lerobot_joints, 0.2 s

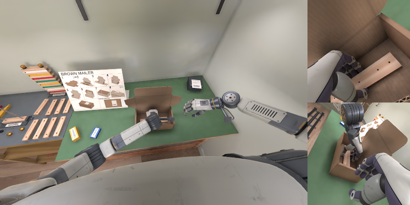R joints -2 76 -24 112 119 -43 -73, 395 -279 146, 8 24 -97, 32 91 26, 35, tips 15 22 125, 21 72 125, 4 72 125, -13 72 122, -27 74 109. L joints 26 7 -69 93 -7 -80 66, 452 -68 19, 0 0 -100, -100 7 0, 37, tips 15 -18 125, 22 -70 126, 3 -70 126, -13 -70 122, -28 -65 109. Torso joints 773. Base. Head -9 54. Camera 122 -11 704, 58 -9 -81, -15 -99 0
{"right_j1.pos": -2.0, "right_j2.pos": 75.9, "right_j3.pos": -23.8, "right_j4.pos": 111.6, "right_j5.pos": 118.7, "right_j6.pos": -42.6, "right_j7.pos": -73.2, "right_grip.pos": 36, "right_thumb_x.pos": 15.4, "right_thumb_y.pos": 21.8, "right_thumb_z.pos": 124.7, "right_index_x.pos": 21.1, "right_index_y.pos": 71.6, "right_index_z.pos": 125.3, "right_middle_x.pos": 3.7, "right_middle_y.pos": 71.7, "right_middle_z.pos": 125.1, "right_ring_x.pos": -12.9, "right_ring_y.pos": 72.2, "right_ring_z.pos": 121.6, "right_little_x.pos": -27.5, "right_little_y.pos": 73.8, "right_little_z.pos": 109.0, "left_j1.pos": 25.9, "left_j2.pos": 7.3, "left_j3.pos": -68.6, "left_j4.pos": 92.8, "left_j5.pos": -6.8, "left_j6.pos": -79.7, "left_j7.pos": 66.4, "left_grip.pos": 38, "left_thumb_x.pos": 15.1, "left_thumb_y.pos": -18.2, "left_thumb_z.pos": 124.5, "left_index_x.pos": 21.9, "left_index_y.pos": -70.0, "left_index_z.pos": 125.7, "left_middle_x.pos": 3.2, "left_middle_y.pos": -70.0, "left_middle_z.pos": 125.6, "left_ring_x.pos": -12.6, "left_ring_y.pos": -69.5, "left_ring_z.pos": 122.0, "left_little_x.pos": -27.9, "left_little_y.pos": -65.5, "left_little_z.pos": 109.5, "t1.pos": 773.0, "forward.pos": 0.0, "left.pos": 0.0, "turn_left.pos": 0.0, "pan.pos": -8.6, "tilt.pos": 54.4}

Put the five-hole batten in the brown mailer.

{"right_j1.pos": -2.0, "right_j2.pos": 75.9, "right_j3.pos": -23.8, "right_j4.pos": 111.6, "right_j5.pos": 118.8, "right_j6.pos": -42.6, "right_j7.pos": -73.2, "right_grip.pos": 36, "right_thumb_x.pos": 15.2, "right_thumb_y.pos": 21.1, "right_thumb_z.pos": 124.6, "right_index_x.pos": 21.2, "right_index_y.pos": 71.6, "right_index_z.pos": 125.4, "right_middle_x.pos": 3.6, "right_middle_y.pos": 71.6, "right_middle_z.pos": 125.1, "right_ring_x.pos": -12.9, "right_ring_y.pos": 71.8, "right_ring_z.pos": 121.6, "right_little_x.pos": -27.4, "right_little_y.pos": 74.0, "right_little_z.pos": 109.0, "left_j1.pos": 25.9, "left_j2.pos": 7.3, "left_j3.pos": -68.6, "left_j4.pos": 92.8, "left_j5.pos": -6.8, "left_j6.pos": -79.7, "left_j7.pos": 66.4, "left_grip.pos": 45, "left_thumb_x.pos": 15.1, "left_thumb_y.pos": -14.2, "left_thumb_z.pos": 124.5, "left_index_x.pos": 21.9, "left_index_y.pos": -74.0, "left_index_z.pos": 125.7, "left_middle_x.pos": 3.2, "left_middle_y.pos": -74.0, "left_middle_z.pos": 125.6, "left_ring_x.pos": -12.6, "left_ring_y.pos": -73.5, "left_ring_z.pos": 122.0, "left_little_x.pos": -27.9, "left_little_y.pos": -70.5, "left_little_z.pos": 109.5, "t1.pos": 773.0, "forward.pos": 0.0, "left.pos": 0.1, "turn_left.pos": 0.0, "pan.pos": -8.5, "tilt.pos": 54.3}
